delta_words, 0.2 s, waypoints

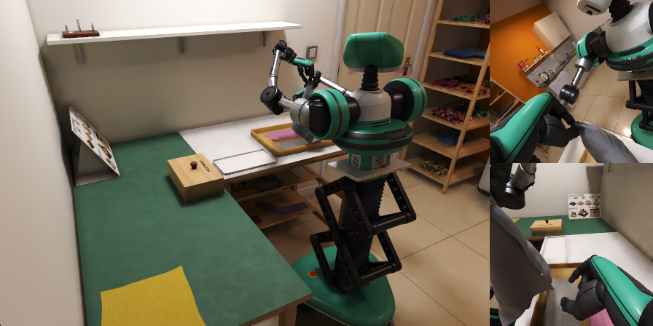R 309 617 1792, 4 79 -61, -100 -1 -8, 17, tips 15 24 124, 15 70 125, 7 44 74, -10 40 66, -22 39 60. L 323 442 1707, 29 96 -6, -93 30 20, 0, tips 15 -37 125, 17 -50 125, 6 -45 63, -11 -43 56, -22 -42 51. Base. Camera 815, 0 47 88, 100 0 0

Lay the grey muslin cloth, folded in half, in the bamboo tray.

R right 4 down 5 near 6 close 1t500499500i500501500m500500499r500501499l500500500 L left 1 tipaway 0 open 1t503479492i504518492m500500500r500500500l501501501 B500500500
